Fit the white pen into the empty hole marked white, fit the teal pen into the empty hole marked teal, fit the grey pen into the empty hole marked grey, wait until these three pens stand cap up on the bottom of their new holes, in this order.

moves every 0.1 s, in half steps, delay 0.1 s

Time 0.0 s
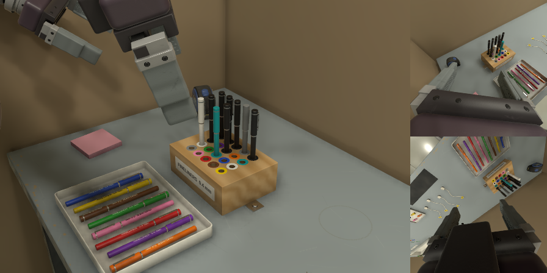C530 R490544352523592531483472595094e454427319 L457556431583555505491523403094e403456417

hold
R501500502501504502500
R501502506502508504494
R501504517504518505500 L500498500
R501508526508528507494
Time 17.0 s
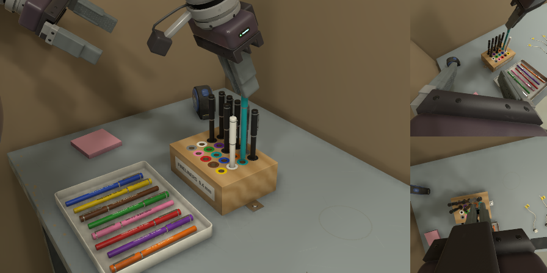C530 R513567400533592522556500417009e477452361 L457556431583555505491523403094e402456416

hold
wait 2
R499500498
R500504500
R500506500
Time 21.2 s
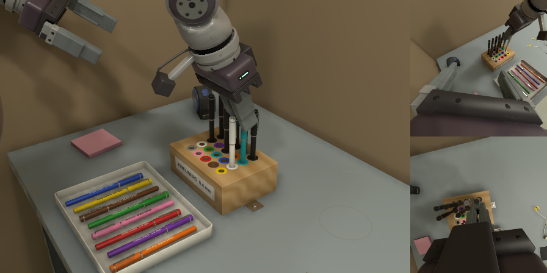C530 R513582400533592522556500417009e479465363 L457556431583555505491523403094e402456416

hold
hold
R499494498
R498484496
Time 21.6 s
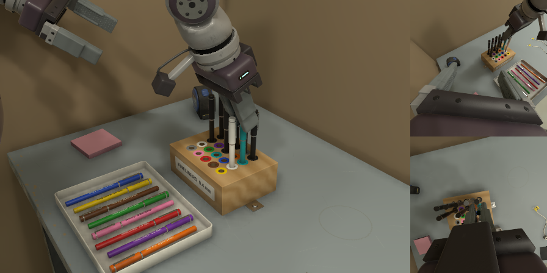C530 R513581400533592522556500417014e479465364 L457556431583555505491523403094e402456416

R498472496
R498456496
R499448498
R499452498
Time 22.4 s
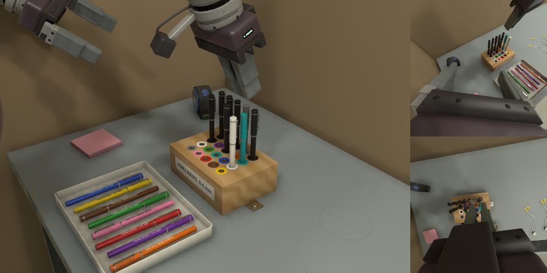C530 R513567401531592524562500422017e478452361 L457556431583555505491523403094e402456416

R500498509490442502500
R501504511488428503500
R500506513488420503500
R499508512486416502500
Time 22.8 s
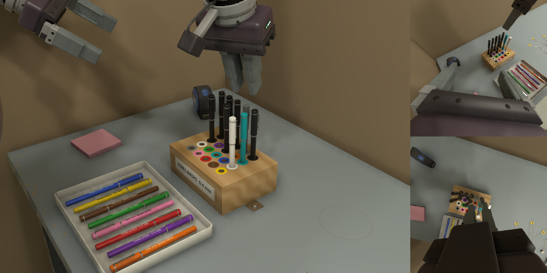C530 R513568403517595528591496458018e482451360 L457556431583555505491523403094e402456416

R500508509486414502500
R500508509486416502500
R502508508488422503500
R501508506488430503500
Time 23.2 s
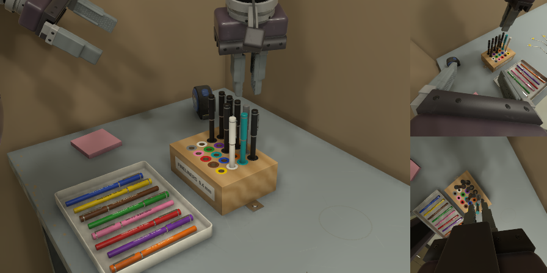C530 R513570406498597522598497521018e488456362 L457556431583555505491523403094e402456416

R500508504492444502500
R501508502494462501500
R500508500496478502500
R499510498
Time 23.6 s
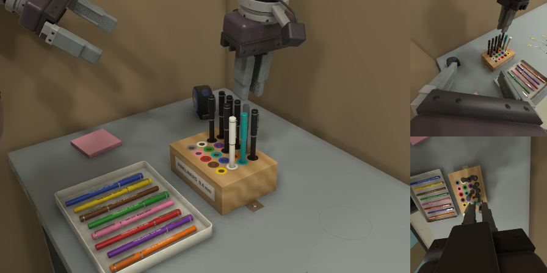C530 R513572407490598515585501553018e490461364 L457556431583555505491523403094e402456416

R499510498
R499506498
hold
hold
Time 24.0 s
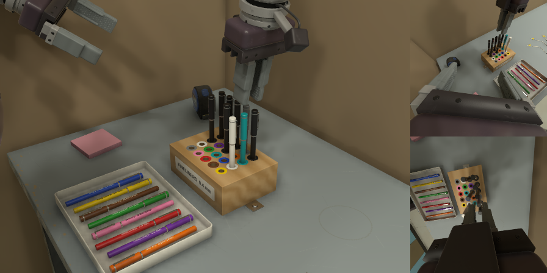C530 R513574407488598514583502556018e491464365 L457556431583555505491523403094e402456416

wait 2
R495504503501500497500
R494510505
R495518503
R497524499
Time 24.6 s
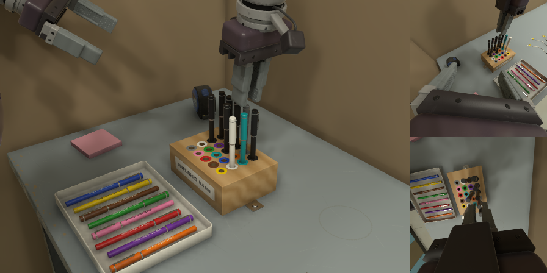C530 R513575408490598514583501556018e491464366 L457556431583555505491523403094e402456416

R497528499
R499526498
R499520498
R499510498
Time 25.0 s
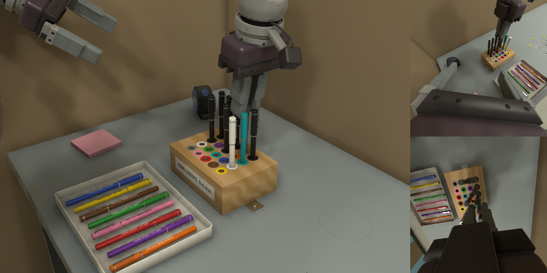C530 R512581408489598514583501556018e492468367 L457556431583555505491523403094e402456416

hold
hold
R499498498500500500482
hold
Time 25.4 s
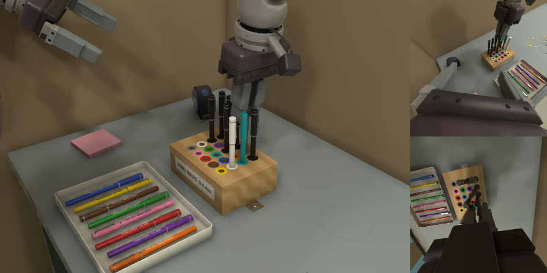C530 R512582408490598514583501556018e492470368 L457556431583555505491523403094e402456416

hold
hold
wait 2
R498490496
R498478496
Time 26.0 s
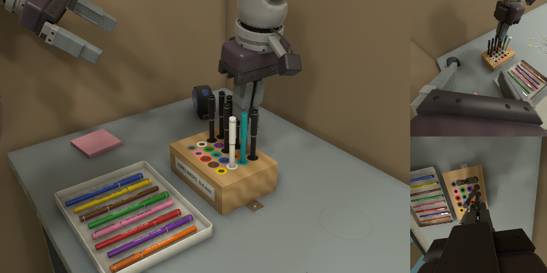C530 R512582408490598514583501556011e492470368 L457556431583555505491523403094e402456416

R498460496
R498444496
R498438496
R498440496
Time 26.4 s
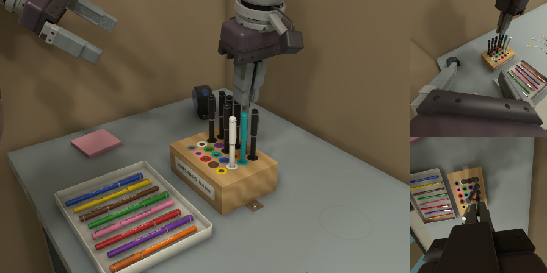C530 R512573408490598515583500556011e491464366 L457556431583555505491523403094e402456416

R489454492
R480470485
R465484481
R448492483
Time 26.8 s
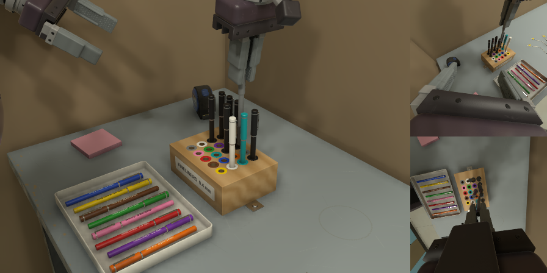C530 R510564406490598514583500556011e487456362 L457556431583555505491523403094e402456416

R437500497
R433502513
R438504527
R450502534
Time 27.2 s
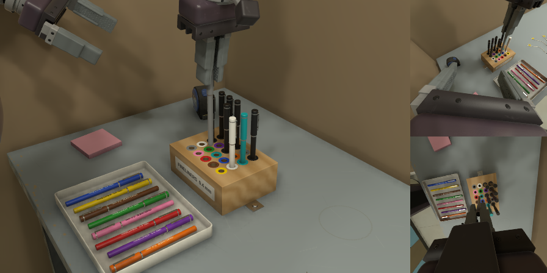C530 R496565407490599514583500556011e481452363 L457556431583555505491523403094e402456416

R465504530
R478504519
R488506508
R496510500
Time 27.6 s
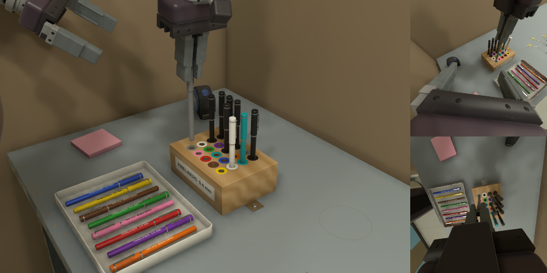C530 R490566413490599514583501556011e476453367 L457556431583555505491523403094e402456416

R498510496
R499506498
hold
hold
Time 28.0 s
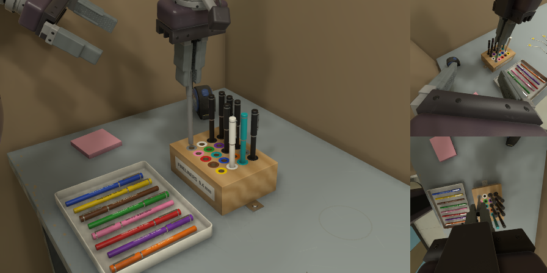C530 R490568413490598514583501556011e476455369 L457556431583555505491523403094e402456416

R498498496
hold
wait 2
R500500496
R500502496
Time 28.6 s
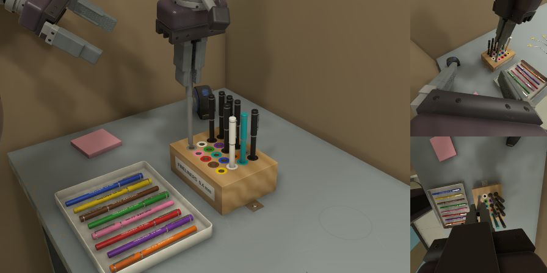C530 R489568413490598514583501556011e476455369 L457556431583555505491523403094e402456416

R499506494
R500508496
R500510496
R499510498
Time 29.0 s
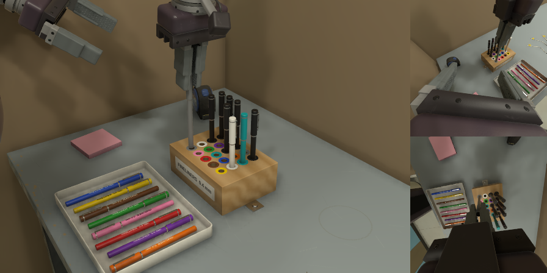C530 R490570412490599514583501556011e477456369 L457556431583555505491523403094e402456416

R499510498
R499510498
R499510498
R498510496
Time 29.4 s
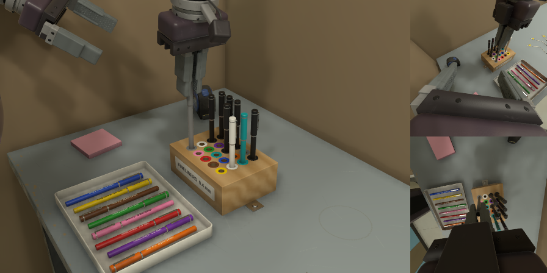C530 R490572412490599514583501556011e477457370 L457556431583555505491523403094e402456416

R498510496
R499508498
R499510498
R498510496
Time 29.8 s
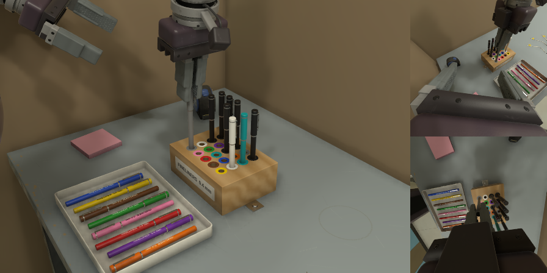C530 R490575412490599514583501556011e478459371 L457556431583555505491523403094e402456416

R498510496
R499510498
R499510498
R498510496
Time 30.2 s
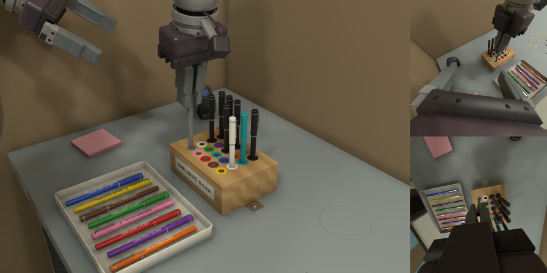C530 R490578412490599514583501556011e479461372 L457556431583555505491523403094e402456416

R498510496
R499510498
R499510498
R498510496
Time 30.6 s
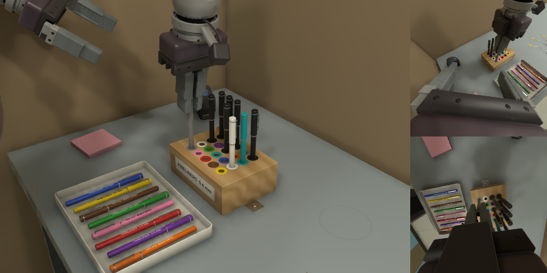C530 R490580412490599514583501556011e479463373 L457556431583555505491523403094e402456416

R498510496
R498510496
R498508496
hold
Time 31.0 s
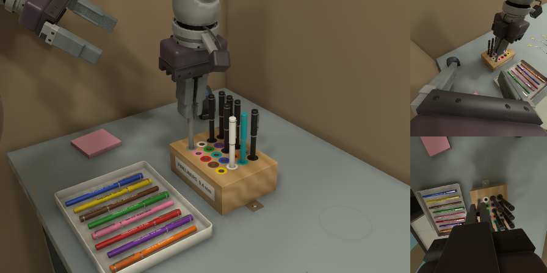C530 R490582412490599514583500556011e480465373 L457556431583555505491523403094e402456416

hold
hold
R499498498
hold
hold
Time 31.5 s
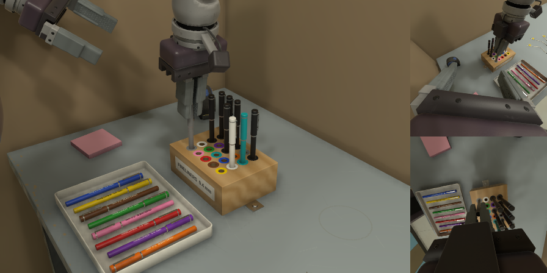C530 R490582412490599514583501556011e480465374 L457556431583555505491523403094e402456416

hold
R499498498502500499514
R499498498502500499509
R499498498500500500500
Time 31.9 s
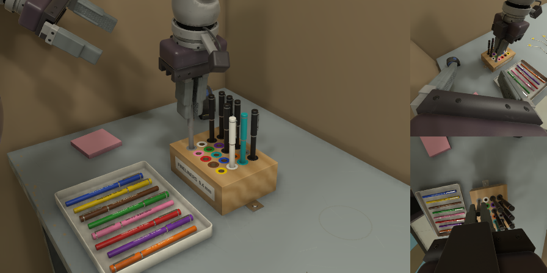C530 R490582412490598514583500556025e479465374 L457556431583555505491523403094e402456416

hold
R499496498
R498488496
R498478496
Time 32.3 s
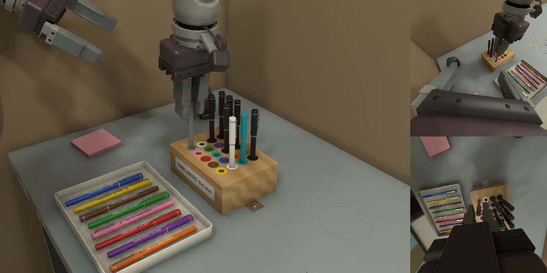C530 R490582412490599514583500556020e479465374 L457556431583555505491523403094e402456416

R500462496
R500448496
R499438498
R497434495501500502529
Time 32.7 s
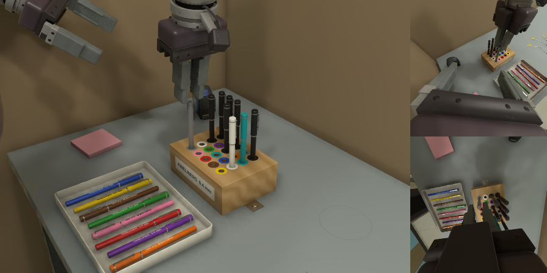C530 R490573412490598514583500556020e478459371 L457556431583555505491523403094e402456416

R491436485504500505500
R483440473509500509540
R477448460514500511530
R471460452518498514529
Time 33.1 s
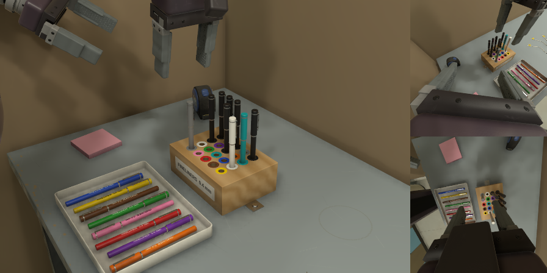C530 R487560408486597519583501556078e475449363 L457556431583555505491523403094e402456417

R474472455517498512500
R480482467513500509500
R488490479508500507500
R492494488
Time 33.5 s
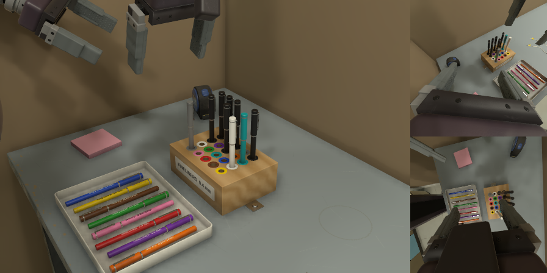C530 R483554400479593530583500556094e474442354 L457556431583555505491523403094e402456417

hold
hold
hold
hold
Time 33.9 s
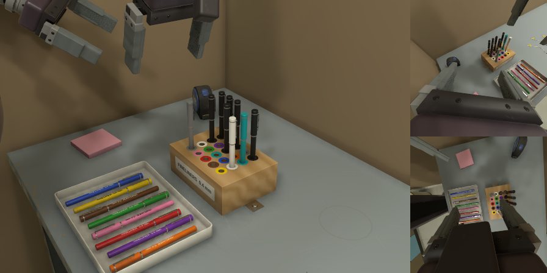C530 R482554400478593530583501556094e474441353 L457556431583555505491523403094e402456416

hold
hold
hold
hold
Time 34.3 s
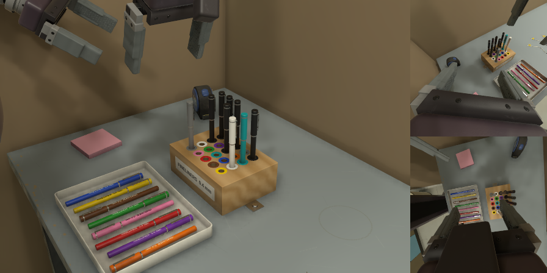C530 R482554400478593530582501557094e474441353 L457556431583555505491523403094e402456416

hold
hold
hold
hold
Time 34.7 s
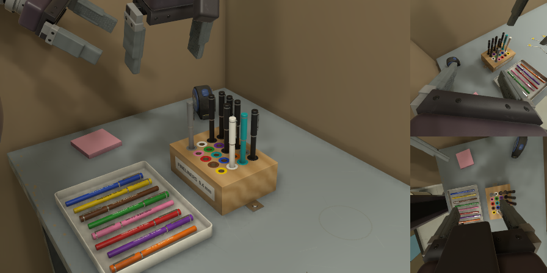C530 R482554400478593530582501557094e474441353 L457556431583555505491523403094e402456416

hold
hold
hold
hold
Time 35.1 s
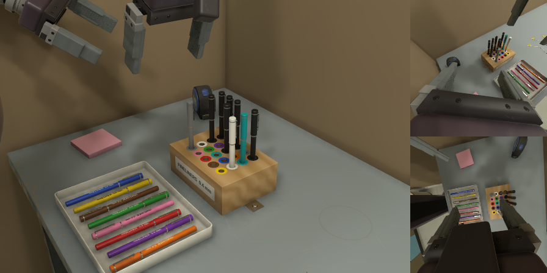C530 R482554400478593530582501557094e474441353 L457556431583555505491523403094e402456416

done
